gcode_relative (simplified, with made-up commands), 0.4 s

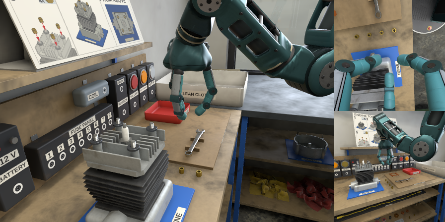R 357 213 1036, 0 0 -100, -93 37 0, 32, tips 0 -24 153, 21 12 153, -21 12 153. Base. Camera 81 627 1231, 58 -72 -37, -79 -62 -4

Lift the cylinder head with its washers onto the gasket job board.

G91 G1 X17.3 Y83.3 Z39.1 A-0.2 B0.1 C21.2 S32.7
